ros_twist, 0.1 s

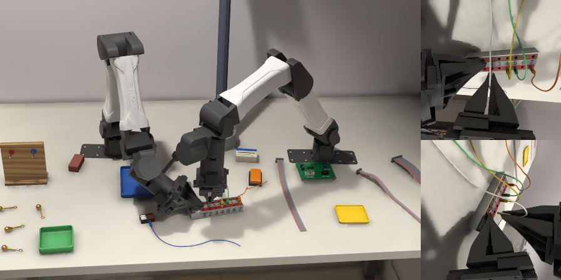R 325 -59 30, 24 80 -55, 7 55 83, 0. L 335 -37 53, 18 -1 -98, 3 100 -1, 5. Camera 1728 -114 1160, -83 4 -55, 2 100 5

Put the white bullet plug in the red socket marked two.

right_twist: {linear: {x: 0.000, y: 0.000, z: 0.000}, angular: {x: 0.00, y: 0.00, z: 0.00}}
right_gripper: {position: 0.000}
left_twist: {linear: {x: -0.001, y: 0.001, z: -0.017}, angular: {x: 0.03, y: 0.03, z: 0.00}}
left_gripper: {position: 0.000}
